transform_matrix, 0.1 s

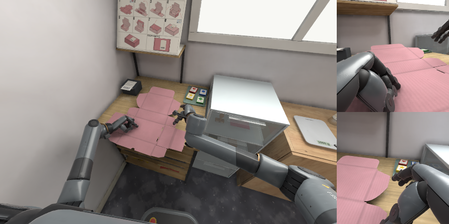R 606 11 845, 31 48 -82, 93 -34 15, 96, tips 17 -13 122, 29 106 123, 6 107 125, -18 107 121. L 553 272 759, 21 -69 -69, -89 16 -42, 0, tips 24 -44 81, 24 -50 125, 6 -44 75, -13 -40 67. Base. Camera 123 8 1378, 68 9 -73, 13 -99 0
right matrix: 0.202 0.929 0.309 0.606 0.808 -0.337 0.484 0.011 0.554 0.151 -0.819 0.845; gripper: 0.096; thumb: 0.017 -0.013 0.122; index: 0.029 0.106 0.123; middle: 0.006 0.107 0.125; ring: -0.018 0.107 0.121
left matrix: -0.401 -0.893 0.206 0.553 -0.705 0.157 -0.692 0.272 0.585 -0.422 -0.692 0.759; gripper: 0.000; thumb: 0.024 -0.044 0.081; index: 0.024 -0.050 0.125; middle: 0.006 -0.044 0.075; ring: -0.013 -0.040 0.067
base: 0.000 0.000 0.000

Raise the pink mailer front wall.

right matrix: 0.202 0.929 0.309 0.637 0.808 -0.337 0.484 0.010 0.554 0.151 -0.819 0.829; index: 0.029 0.106 0.124; ring: -0.018 0.108 0.121
left matrix: -0.388 -0.901 0.191 0.554 -0.711 0.161 -0.684 0.272 0.586 -0.402 -0.704 0.743; index: 0.024 -0.047 0.124
